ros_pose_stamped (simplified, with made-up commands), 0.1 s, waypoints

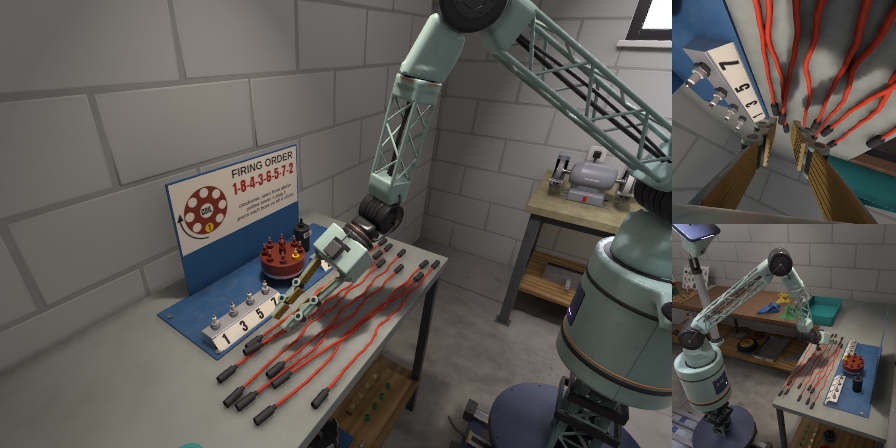R 705 585 77, 28 75 -59, -96 17 -24, 27. Base. Camera 249 1042 661, 51 -73 -47, -81 -58 2
pose: {position: {x: 0.7053, y: 0.5847, z: 0.0771}, orientation: {x: -0.611, y: 0.650, z: 0.199, w: 0.405}}
gripper: {position: 0.0273}
base: {forward: 0.0000, left: 0.0000, turn_left: 0.000}

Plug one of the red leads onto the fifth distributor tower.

pose: {position: {x: 0.7026, y: 0.5851, z: 0.0691}, orientation: {x: -0.622, y: 0.609, z: 0.143, w: 0.470}}
base: {forward: 0.0005, left: -0.0001, turn_left: 0.000}
